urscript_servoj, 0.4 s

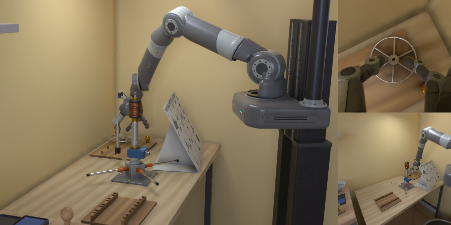R joints 31 62 -21 83 50 17 50, 585 -541 82, 29 -37 -88, -78 -63 0, 39, tips 0 -32 176, 30 123 158, 0 30 178, -30 124 157. Torso joints 788. Base. Camera 543 1617 656, -8 -97 -22, -100 8 2
servoj([0.5333, 1.0818, -0.3684, 1.4478, 0.8666, 0.2894, 0.8777])
rq_move(190)
set_thumb([0.000, -0.032, 0.176])
set_index([0.030, 0.123, 0.158])
set_middle([0.000, 0.030, 0.178])
set_ring([-0.030, 0.124, 0.157])
set_torso([0.788])
set_base([0.000, 0.000, 0.0000])

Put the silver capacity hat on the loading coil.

servoj([0.5384, 1.0829, -0.3588, 1.4497, 0.8735, 0.2777, 0.8748])
set_index([0.030, 0.125, 0.157])
set_middle([0.000, 0.031, 0.178])
set_ring([-0.030, 0.125, 0.157])
set_base([0.000, 0.000, -0.0003])
